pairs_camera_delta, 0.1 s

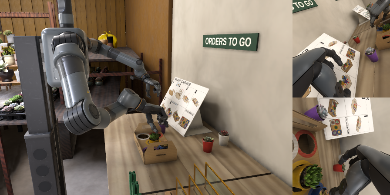R 76 142 1053, 48 86 -17, 73 -29 61, 41, tips 17 7 124, 27 85 125, 6 44 75, -13 40 66. L 55 -7 1444, 20 98 2, -72 13 68, 39, tips 17 -9 116, 27 -84 117, 6 -43 74, -13 -40 67. Base. Camera 540, -1 -96 -26

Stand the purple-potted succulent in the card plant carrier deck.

R: position x=-11 y=-21 z=+49 rotation rx=+0.3 ry=-8.9 rz=-1.5 grip=+1 thumb thumb_x=+0 thumb_y=+1 thumb_z=+0 index index_x=+0 index_y=+0 index_z=+0 middle middle_x=+0 middle_y=+0 middle_z=+0 ring ring_x=+0 ring_y=+0 ring_z=+0 | L: position x=+0 y=+0 z=+0 grip=-1 thumb thumb_x=+0 thumb_y=+0 thumb_z=+0 index index_x=+0 index_y=+0 index_z=+0 middle middle_x=+0 middle_y=+0 middle_z=+0 ring ring_x=+0 ring_y=+0 ring_z=+0 | base forward=+0 left=+0 turn_left=+0.0
